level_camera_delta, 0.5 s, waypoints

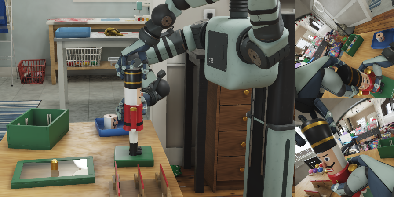R -44 373 1292, 6 25 -97, -100 -1 -6, 50, tips 13 8 105, 17 70 105, 3 71 106, -11 72 102. L -42 259 1294, 2 100 0, 96 -2 -28, 54, tips 13 -6 105, 20 -72 105, 5 -73 106, -8 -34 55. Base. Camera 530, 0 25 97, 100 0 0

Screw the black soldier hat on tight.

R500500500500500500486t501532493i500481497m501489499r500495500 L498500500497366501499t500500500i500500500m500500500r500500500 B500500500
